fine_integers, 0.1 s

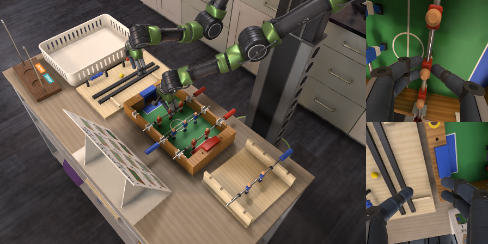R 566 -387 1056, 1 3 -100, 13 99 3, 43, tips 0 -30 145, 12 30 146, -12 29 147. L 553 -177 935, -8 14 -99, 4 -99 -15, 13, tips 0 15 145, 12 -15 147, -12 -16 147. Base. Camera 1171 553 2056, -43 -45 -78, -73 68 1
56623,-38709,105625,2054,31314,467,4272,0,-3032,14501,1152,2957,14645,-1151,2943,14653,55316,-17680,93460,-29945,-746,1194,1293,0,1481,14480,1151,-1487,14694,-1152,-1558,14703,0,0,0

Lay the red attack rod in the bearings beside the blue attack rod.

56607,-38695,105636,2054,31317,459,4306,0,-2963,14493,1151,2923,14638,-1152,2906,14645,55301,-17660,93454,-29945,-748,1215,2170,0,1986,14481,1152,-1989,14644,-1151,-1961,14654,-5,3,3
